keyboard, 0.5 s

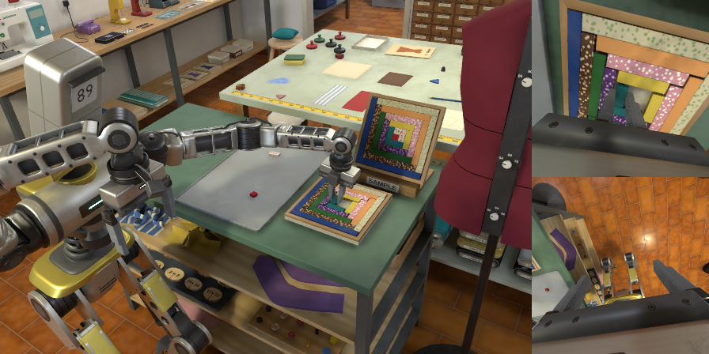R -267 558 678, 0 100 0, -57 0 -82, 110. L 146 891 1178, -10 99 7, 82 12 -56, 18. Base. Camera 927, -4 56 83, 100 8 0

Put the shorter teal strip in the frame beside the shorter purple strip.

L> z11
